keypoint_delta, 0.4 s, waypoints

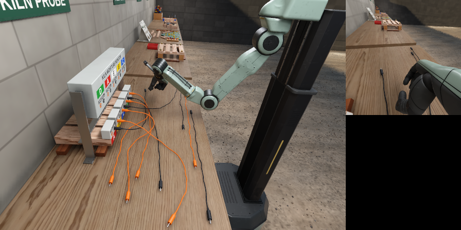R -97 537 1165, -44 89 16, 55 13 82, 10, tips 22 36 128, 23 77 131, 8 52 90, -13 49 80. Base. Camera 622, 3 53 85, 100 -6 0

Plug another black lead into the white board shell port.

R555510605516500548530497535t500500500i500499500m500500500r500500500 B500500500
